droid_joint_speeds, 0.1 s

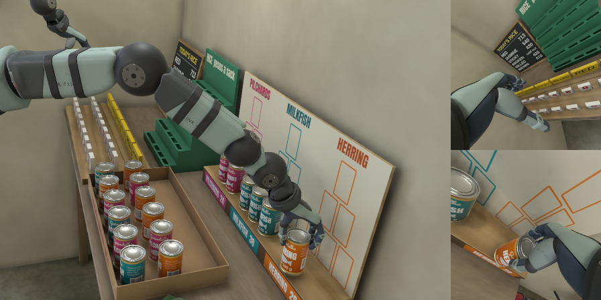R joints 123 54 -27 58 -11 -15 -13, 451 -711 135, 0 0 -100, 78 -63 0, 46, tips 13 10 105, 18 68 105, 3 69 105, -11 63 102. L joints 144 29 42 110 48 -2 -15, 539 176 307, 0 0 -100, -100 0 0, 81, tips 13 10 103, 18 -89 104, 3 -89 105, -11 -90 102. Torso joints 778. Base. Camera -260 -990 669, 75 52 -42, 61 -79 11

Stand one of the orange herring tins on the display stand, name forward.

[-0.41, 0.03, 0.31, -0.46, -0.01, -0.20, 0.11, 0.62, 0.000, 0.000, 0.000, 0.000, 0.000, 0.000, 0.000, 0.000, 0.000, 0.000, 0.000, 0.000, 0.00, 0.00, 0.00, 0.00, 0.00, 0.00, 0.00, 0.00, 0.000, 0.000, 0.000, 0.000, 0.000, 0.000, 0.000, 0.000, 0.000, 0.000, 0.000, 0.000, 0.000, 0.000, 0.000, 0.00]
